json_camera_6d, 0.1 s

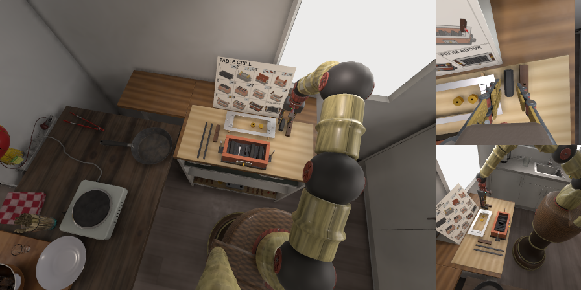R 379 -141 1125, 0 40 91, 94 30 -13, 36. Base. Camera 1045, 0 -41 -91
{"arm": {"position": [0.379, -0.141, 1.125], "rotation": [0.327, -0.864, 0.382, 0.945, 0.299, -0.134], "gripper": 0.036}, "base": [0.000, 0.000, 0.000]}

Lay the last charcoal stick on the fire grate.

{"arm": {"position": [0.379, -0.138, 1.130], "rotation": [0.327, -0.864, 0.383, 0.945, 0.299, -0.134], "gripper": 0.036}, "base": [0.000, 0.000, 0.000]}
